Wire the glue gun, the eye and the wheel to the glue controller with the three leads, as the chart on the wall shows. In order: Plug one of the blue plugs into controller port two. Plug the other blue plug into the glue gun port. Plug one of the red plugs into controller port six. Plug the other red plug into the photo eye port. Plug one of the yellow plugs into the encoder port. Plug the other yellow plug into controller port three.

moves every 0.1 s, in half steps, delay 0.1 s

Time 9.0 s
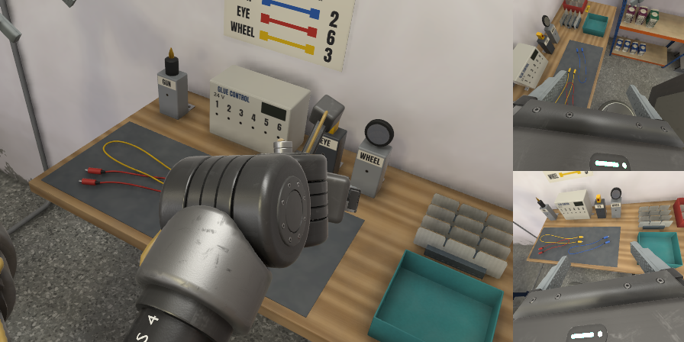C539 R520602371517558580597502478110e479580262 L425581433571566476458512410110e352538506

hold
B501500505
B504500518
R500500503 B507500536
L499500506 B510500552
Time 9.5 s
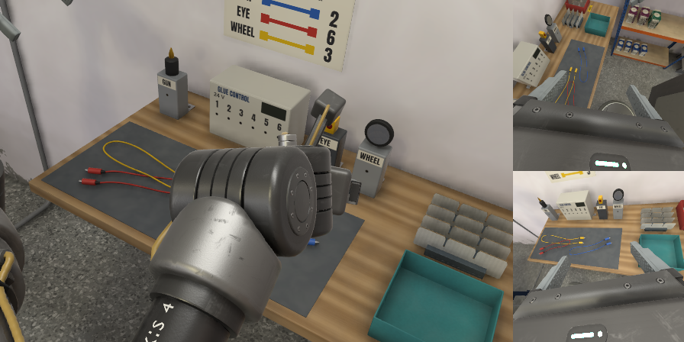C539 R520602376515558580598502481110e481580265 L424580435572566478461512409110e350539506

R500500510 L499502508 B512501562
B514501567
B513501566
B512501560
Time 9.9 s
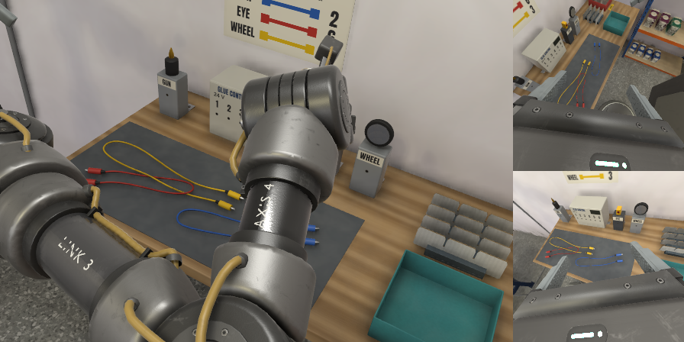C539 R521602405501558581600502497110e501580290 L416581448574566490476512404110e330539505

B510501549
B507500533
B503500516
R503500493 L502498496
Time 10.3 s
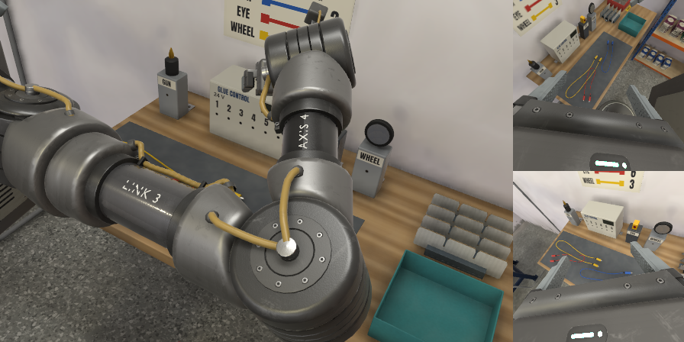C539 R517602431490558581599502512110e515580315 L407581458575566501490512401110e314539502

hold
hold
hold
hold
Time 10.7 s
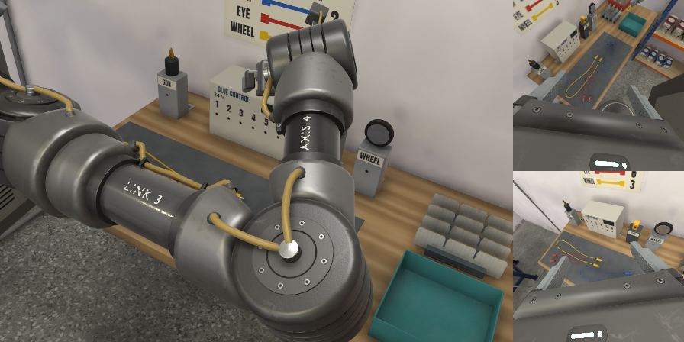C539 R517602431489558581599502512110e515580315 L407580457575566501491512401110e313539501

hold
hold
hold
R500496500 L499496498
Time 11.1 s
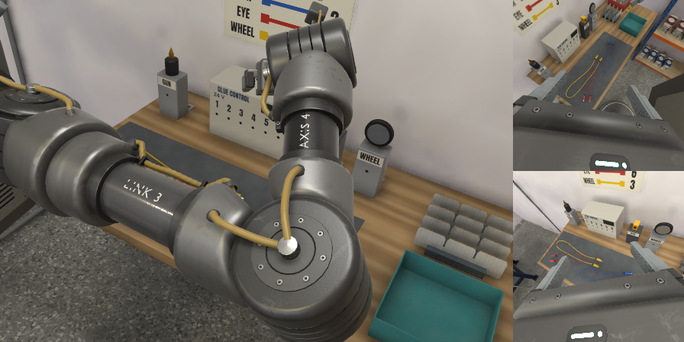C539 R517602431489558581599502512110e515580315 L407580458575566501491512401110e313538501

R500486500e500486500 L500486500e500486500
R498468501e500468500 L500468503e500468500
R500454500e500454500 L500454500e500454500
R499448498e501454502 L499448498e499452498
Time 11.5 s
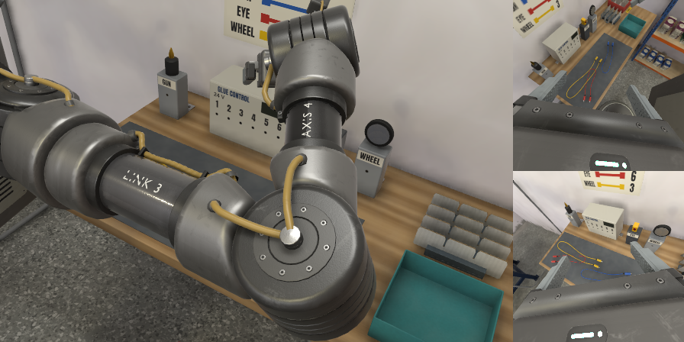C539 R517597431489558581599502512110e515577315 L407576458575566501491512401110e313535501

R499448498e501456502 L499448498e499454498
R500456500e500456500 L500456500e500456500
R500472503e498460497 L500472500e502464503
hold
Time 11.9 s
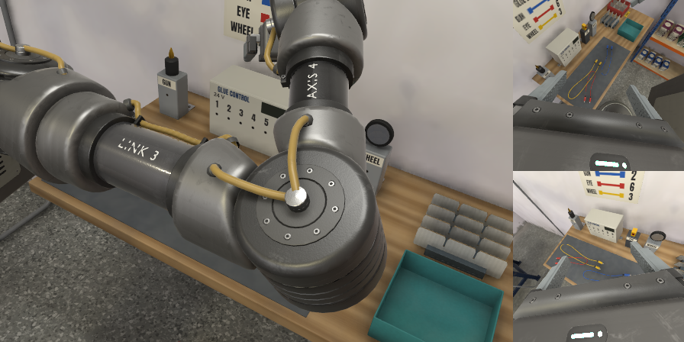C539 R517587431489558581599502512110e515567315 L407566458575566501491512401110e313526501

hold
hold
hold
hold
R503512500497508500460
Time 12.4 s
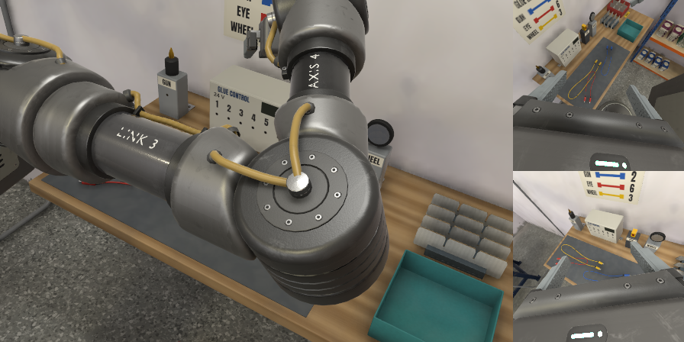C539 R517587431489558581599502512110e515565315 L407566458575566501491512401110e313524501

R510532503494520499460
R517564507488538501460
R524592510482554503460
R530616511476568504460
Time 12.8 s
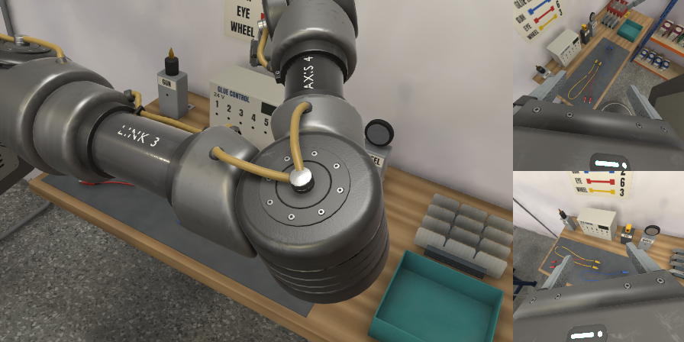C539 R519593432500561579600502498089e516564316 L407565457575566501491512401110e313523501

R531620510477570506460
R522584507485550503470
R512544504493528500500
R506520498496514501500
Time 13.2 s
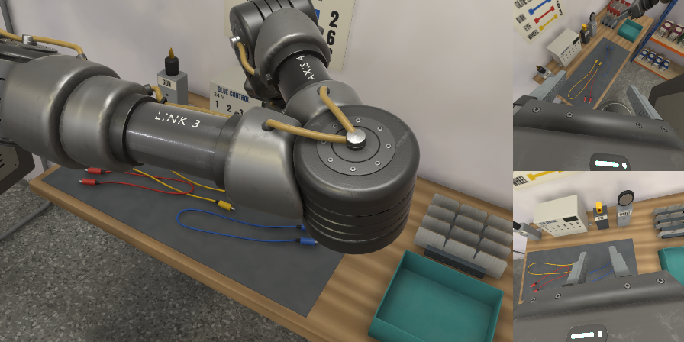C539 R524615434529572563590503456031e526569334 L407566458575566501491512401110e313523501

R502516496497510502500
R502516499497510502500
R503518500496512501500
R505518504497512502500
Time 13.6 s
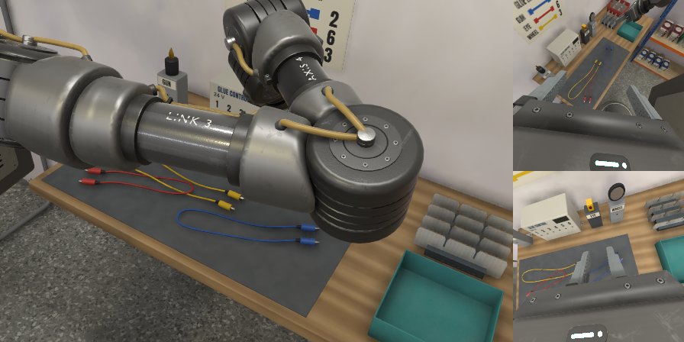C539 R525619433534574559585503448030e529572340 L406565457575566501491512401110e313523501

R505518504498510501500
R504518499498510501500e507506524
R502518499497510502500e507496524 Le501498502
R501516502497510502500e506488525 Le499500498
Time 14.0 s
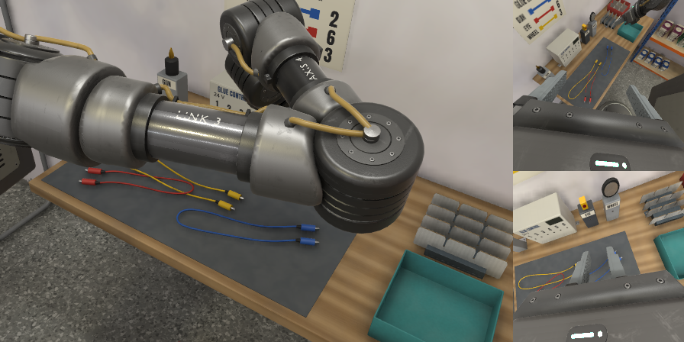C539 R526623434537575555582502442030e531575346 L407566458575566501491512401110e313523501

R504516502496510501500e507482527 Le499502498
R504518502496512501500e507478527 Le499500498
R504518499497512502500e503476529
R503518498497512502500e503478525
